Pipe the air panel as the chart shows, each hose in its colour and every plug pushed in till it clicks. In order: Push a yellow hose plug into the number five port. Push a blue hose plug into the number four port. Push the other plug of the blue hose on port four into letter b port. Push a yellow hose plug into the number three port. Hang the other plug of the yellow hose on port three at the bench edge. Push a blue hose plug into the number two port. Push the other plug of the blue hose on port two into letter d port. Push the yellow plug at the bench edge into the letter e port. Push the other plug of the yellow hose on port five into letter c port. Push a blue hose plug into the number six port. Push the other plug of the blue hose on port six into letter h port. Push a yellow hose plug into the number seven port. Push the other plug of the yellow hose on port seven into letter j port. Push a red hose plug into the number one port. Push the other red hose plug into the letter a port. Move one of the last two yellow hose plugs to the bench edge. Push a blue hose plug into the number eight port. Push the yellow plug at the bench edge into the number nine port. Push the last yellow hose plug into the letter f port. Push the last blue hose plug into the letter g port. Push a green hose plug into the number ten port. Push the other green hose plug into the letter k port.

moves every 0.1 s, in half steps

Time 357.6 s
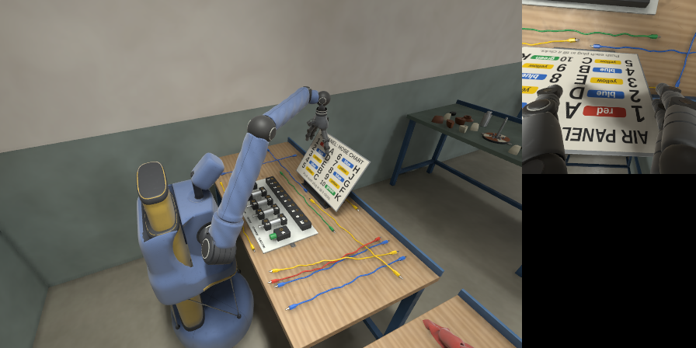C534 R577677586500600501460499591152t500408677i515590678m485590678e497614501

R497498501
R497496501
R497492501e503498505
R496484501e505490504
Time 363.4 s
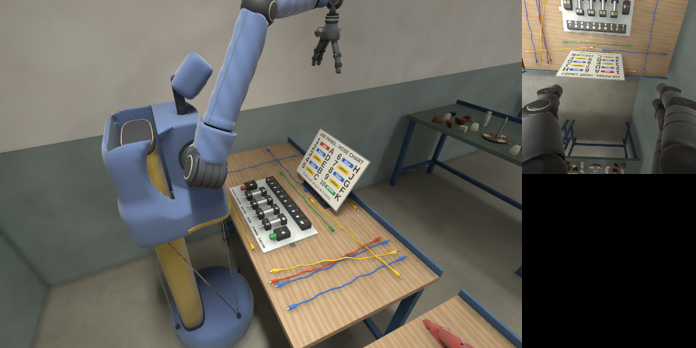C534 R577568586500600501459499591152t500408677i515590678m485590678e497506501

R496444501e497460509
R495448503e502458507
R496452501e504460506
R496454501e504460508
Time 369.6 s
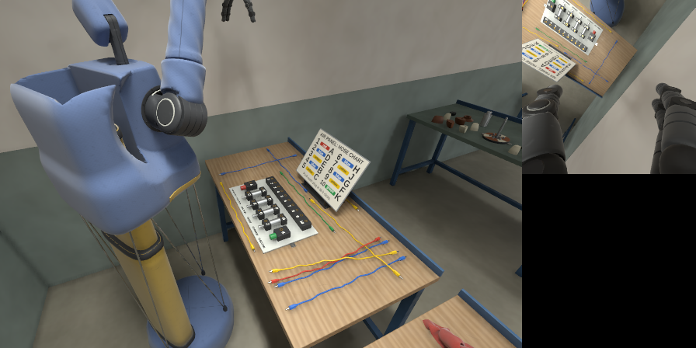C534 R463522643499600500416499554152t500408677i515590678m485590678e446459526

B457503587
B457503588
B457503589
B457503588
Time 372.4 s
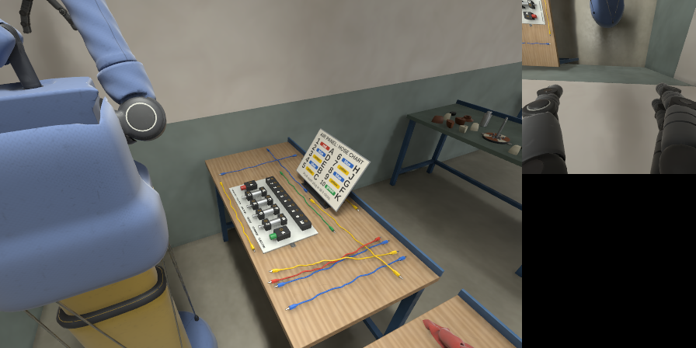C534 R267521578499600500408499461152t500408677i515590678m485590678e351459496

hold
hold
E496493
E486477
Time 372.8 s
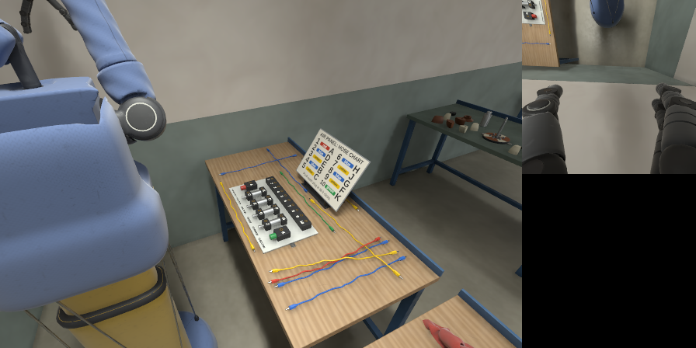C534 R267522578499600500408499461152t500408677i515590678m485590678e351459496

E477461
E475458
hold
hold
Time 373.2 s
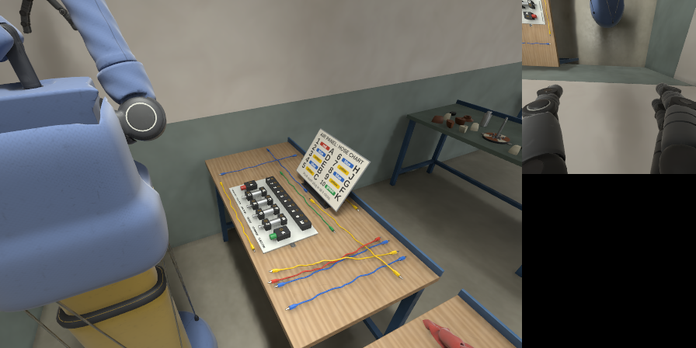C534 R267522578499600500408499461152t500408677i515590678m485590678e351459496

hold
hold
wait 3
E497500
E486500
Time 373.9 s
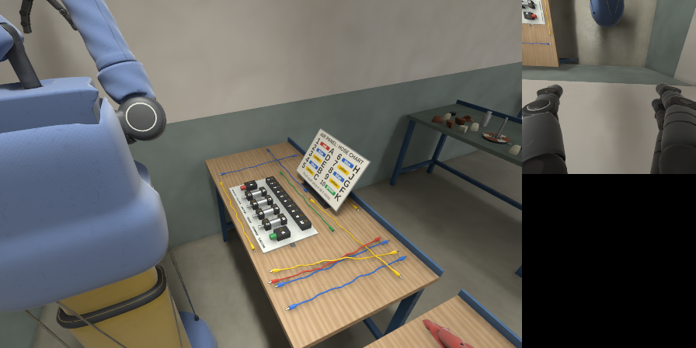C534 R267522578499600500408499461152t500408677i515590678m485590678e351459496

E466501
E442502
E416504
E392505
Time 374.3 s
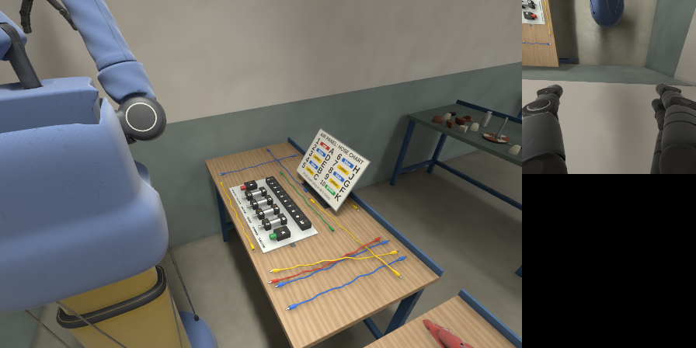C534 R267522578499600500408499461152t500408677i515590678m485590678e351459496

E370506
E351507
E336508
E324508
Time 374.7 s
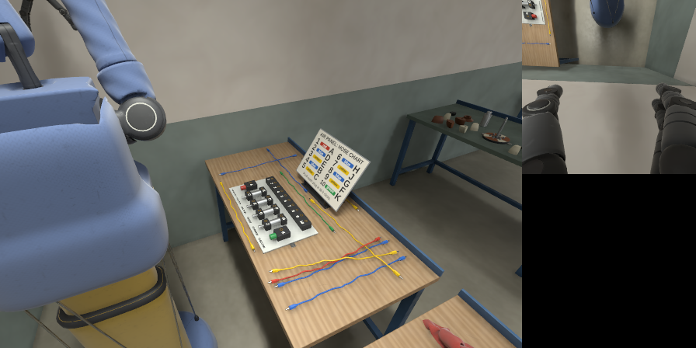C534 R267522578499600500408499461152t500408677i515590678m485590678e351459496

E317509
E314509
E315509
E320508
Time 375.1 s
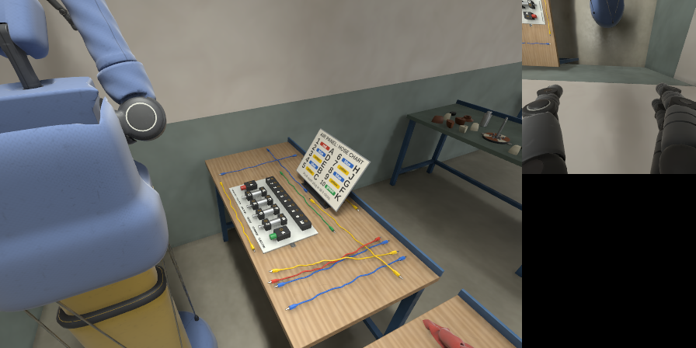C534 R267522578499600500408499461152t500408677i515590678m485590678e351459496

E329508
E343507
E360506
E382505
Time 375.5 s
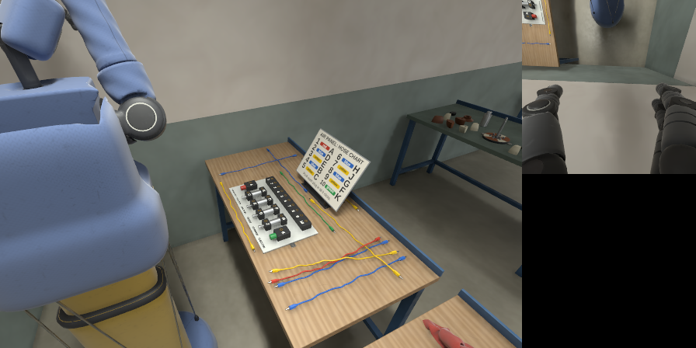C534 R267522578499600500408499461152t500408677i515590678m485590678e351459496

E405504
E431504
E457502
hold
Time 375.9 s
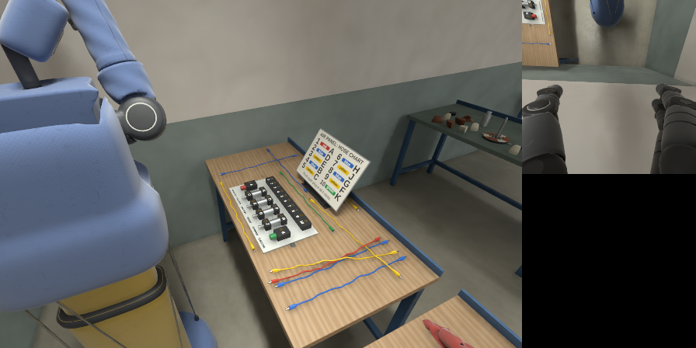C534 R267522578499600500408499461152t500408677i515590678m485590678e351459496

hold
hold
hold
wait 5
R500500494
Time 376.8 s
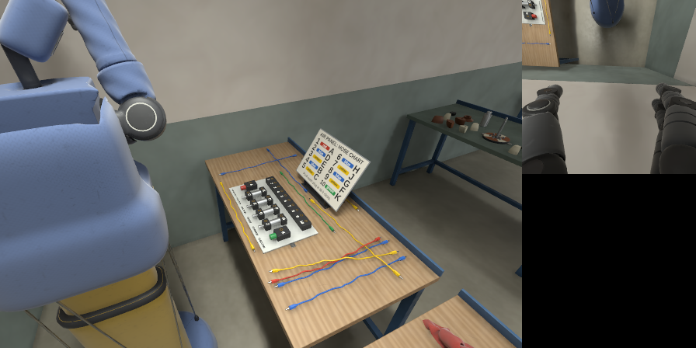C534 R267522578499600500408499461152t500408677i515590678m485590678e351459496

R500504497499498501500
R500506497497498500500
R501508499496498502500
R500510497496498502500
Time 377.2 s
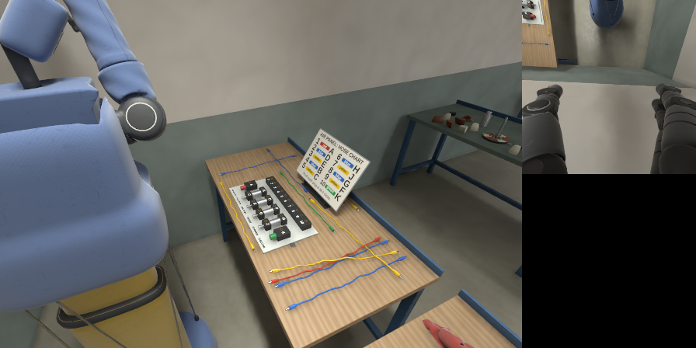C534 R267523578499600498408498460152t500408677i515590678m485590678e352459498

R501512499496496502500
R500514497496496502500
R501514499494496503500
R501516499493496502500
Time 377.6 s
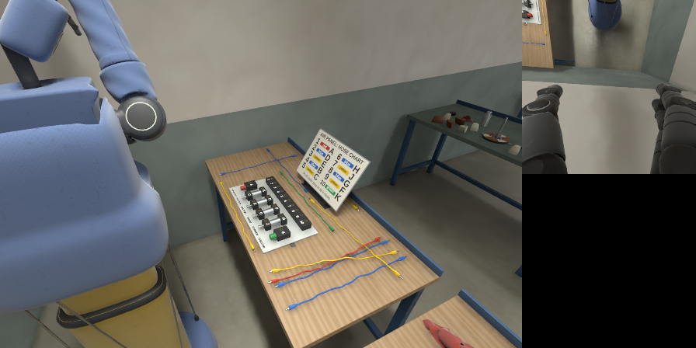C534 R267526579498600494409495458152t500408677i515590678m485590678e354460502

R503520500492496503500
R501522499492494503500
R504522498492494503500
R504522498492494503500
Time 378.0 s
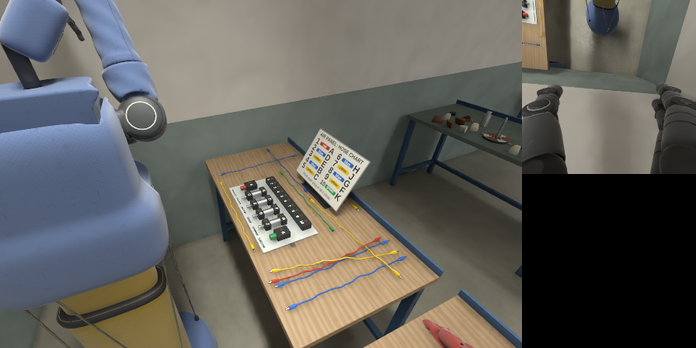C534 R268531579496599488411491454152t500408677i515590678m485590678e357461508

R504524498490494505500
R504526498489492506500
R506526500489492506500
R506528500489492506500
